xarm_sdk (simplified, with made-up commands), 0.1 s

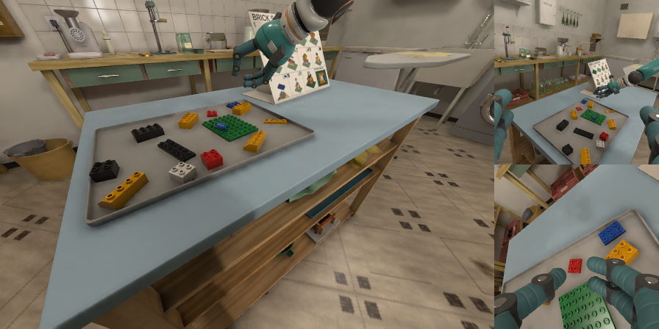R 510 -403 900, 79 12 -61, -31 -78 -55, 21, tips 0 -19 145, 12 18 147, -12 19 147. L 377 175 1135, 46 -89 -7, -89 -46 5, 126, tips 0 75 145, 12 -74 147, -12 -74 147. Base. Head -46 38. Camera 163 -62 981, 55 -57 -61, -72 -70 0
right.set_servo_cartesian([510.0, -403.3, 899.9, -137.9, -35.1, -49.1])
right.set_gripper_position(141)
right.move_thumb(0.0, -19.4, 145.5)
right.move_index(11.5, 18.5, 146.5)
right.move_middle(-11.5, 18.8, 146.6)
left.set_servo_cartesian([377.5, 174.9, 1135.4, 146.1, -85.4, -28.8])
left.set_gripper_position(850)
left.move_thumb(0.0, 75.2, 145.4)
left.move_index(11.5, -74.1, 146.5)
left.move_middle(-11.5, -74.1, 146.5)
base.move(0.0, 0.0, 0.0)
head.move(-45.9, 37.9)

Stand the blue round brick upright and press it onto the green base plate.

right.set_servo_cartesian([504.9, -403.4, 889.8, -140.1, -36.3, -46.1])
right.set_gripper_position(143)
right.move_thumb(0.0, -19.8, 145.6)
right.move_index(11.5, 19.1, 147.0)
right.move_middle(-11.5, 19.1, 146.7)
